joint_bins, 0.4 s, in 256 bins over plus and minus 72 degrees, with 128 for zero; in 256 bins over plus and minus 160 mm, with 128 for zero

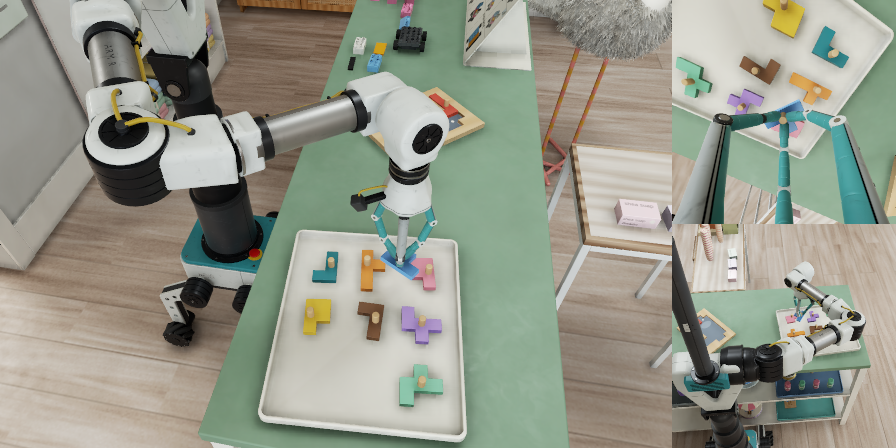R joints 70 64 -76 104 80 -88 -54, 551 -398 924, 0 0 -100, -4 100 0, 7, tips 0 -12 198, 7 5 198, -7 5 198. Torso joints 412. Base. Camera 573 -977 1660, -15 65 -75, 98 19 -3

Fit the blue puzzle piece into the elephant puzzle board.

129 109 127 130 124 123 192 22 128 127 128 129 127 128 128 128 128 128 128 128 128
